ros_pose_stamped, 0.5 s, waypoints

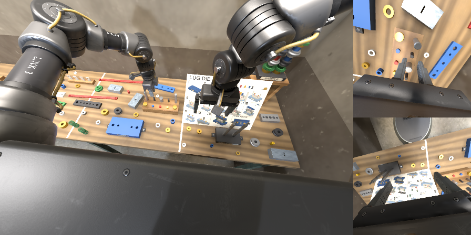R 376 -97 298, 0 0 -100, 0 100 0, 110. L 586 211 122, 0 0 -100, 100 1 0, 29. Base. Camera 116 7 698, 48 6 -88, 12 -99 0
right_pose: {position: {x: 0.3755, y: -0.0967, z: 0.2983}, orientation: {x: 0.000, y: -1.000, z: 0.000, w: 0.000}}
right_gripper: {position: 0.1100}
left_pose: {position: {x: 0.5861, y: 0.2112, z: 0.1222}, orientation: {x: -0.704, y: -0.710, z: -0.001, w: 0.001}}
left_gripper: {position: 0.0285}
base: {forward: 0.0000, left: 0.0000, turn_left: 0.000}

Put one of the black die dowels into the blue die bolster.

right_pose: {position: {x: 0.3748, y: -0.0963, z: 0.2985}, orientation: {x: 0.000, y: -1.000, z: 0.000, w: 0.000}}
left_pose: {position: {x: 0.5861, y: 0.2112, z: 0.0586}, orientation: {x: -0.710, y: -0.704, z: 0.000, w: 0.001}}
